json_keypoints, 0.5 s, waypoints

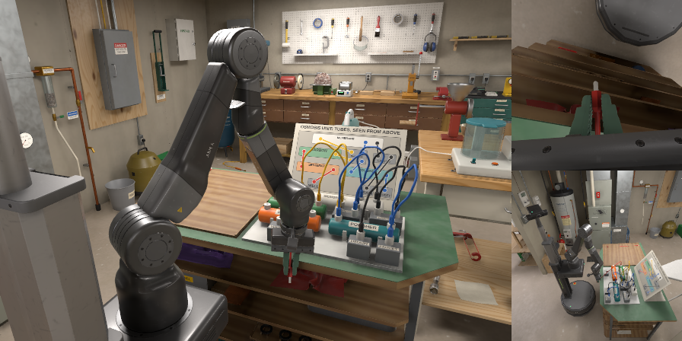R 354 -223 862, 4 7 -100, -35 94 5, 12. Base. Camera -433 -467 1445, 86 37 -33, 39 -92 -2
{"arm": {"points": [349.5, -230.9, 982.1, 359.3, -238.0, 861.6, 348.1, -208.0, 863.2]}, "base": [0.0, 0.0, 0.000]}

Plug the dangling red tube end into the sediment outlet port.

{"arm": {"points": [350.7, -229.4, 1040.4, 359.6, -230.3, 920.3, 352.5, -211.7, 921.3]}, "base": [0.0, -0.1, 0.000]}
